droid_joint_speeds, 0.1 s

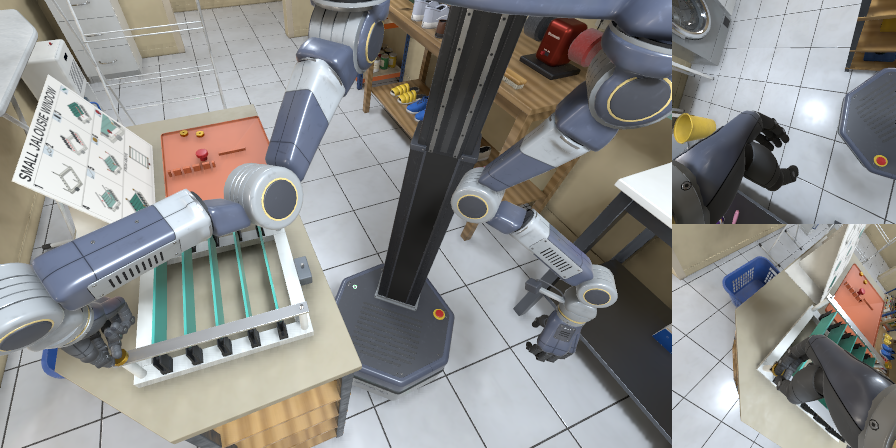R joints 9 67 27 33 -42 -102 106, 601 -411 1005, 22 24 -95, -64 -70 -32, 0, tips 16 43 122, 23 56 124, 6 55 123, -10 40 65, -21 39 59. L joints 87 -20 -9 85 10 -63 -82, 151 348 706, -42 0 -91, -91 0 42, 38, tips 15 -20 124, 21 -73 125, 4 -74 125, -12 -74 122, -28 -76 110. Torso joints 703. Base. Camera 650 -25 1547, -61 -21 -77, -34 94 1

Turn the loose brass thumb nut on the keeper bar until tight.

[-0.13, -0.55, -0.42, 0.89, 0.11, 0.31, -1.90, 1.00, -0.033, -0.256, 0.106, 0.021, 0.123, 0.046, 0.004, 0.121, 0.056, -0.003, -0.001, 0.042, -0.001, -0.004, 0.043, 0.00, 0.00, 0.00, 0.00, 0.00, 0.00, 0.00, 0.60, 0.000, 0.000, 0.000, 0.000, 0.000, 0.000, 0.000, 0.000, 0.000, 0.000, 0.000, 0.000, 0.000, 0.000, 0.000, 0.001, 0.000, 0.000, 0.00]
